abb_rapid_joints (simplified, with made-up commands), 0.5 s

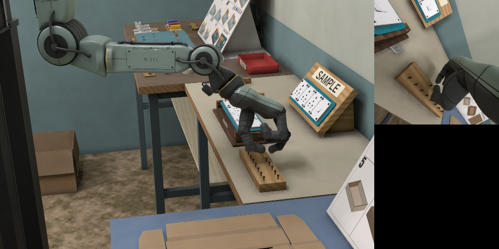R joints 4 -4 93 -12 -46 -22, 566 -78 42, 10 -43 -90, 97 24 0, 0, tips 22 43 129, 24 69 131, 8 52 90, -14 48 79. Torso joints 794. Base. Camera 528 -1388 619, -10 93 -36, 99 9 -4
MoveAbsJ [4.3,-4.2,93.3,-11.8,-46.2,-22.1], v10, fine, tool0;
g_MoveTo 0.0;
Set_thumb [22.2,43.5,128.8];
Set_index [24.2,69.3,131.1];
Set_middle [8.3,52.0,89.6];
Set_ring [-13.6,48.2,79.4];
Set_torso [794.0];
Set_base [0.0,0.0,0.0];

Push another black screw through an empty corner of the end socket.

MoveAbsJ [3.9,-3.9,90.6,-12.7,-44.0,-20.8], v30, fine, tool0;
Set_thumb [22.3,43.6,128.8];
Set_index [23.9,69.0,131.1];
Set_middle [8.2,52.0,89.7];
Set_ring [-13.6,48.2,78.9];
Set_base [0.1,0.0,0.0];
